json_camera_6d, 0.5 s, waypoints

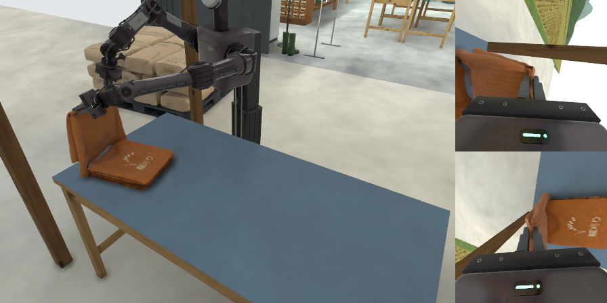R -571 -299 1515, -29 71 64, 89 45 -10, 7. L -640 -174 1348, -90 23 38, -38 -83 -40, 7. Base. Camera 962, -1 -82 -57
{"right": {"position": [-0.571, -0.299, 1.515], "rotation": [0.356, -0.538, 0.764, 0.889, 0.447, -0.099], "gripper": 0.007}, "left": {"position": [-0.640, -0.174, 1.348], "rotation": [-0.225, 0.504, -0.834, -0.381, -0.833, -0.401], "gripper": 0.007}, "base": [0.000, 0.000, 0.000]}

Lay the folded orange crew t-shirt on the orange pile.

{"right": {"position": [-0.453, -0.198, 1.530], "rotation": [0.355, -0.540, 0.763, 0.901, 0.415, -0.126], "gripper": 0.004}, "left": {"position": [-0.523, -0.075, 1.360], "rotation": [-0.359, 0.535, -0.764, -0.504, -0.801, -0.324], "gripper": 0.005}, "base": [0.000, 0.000, 0.000]}
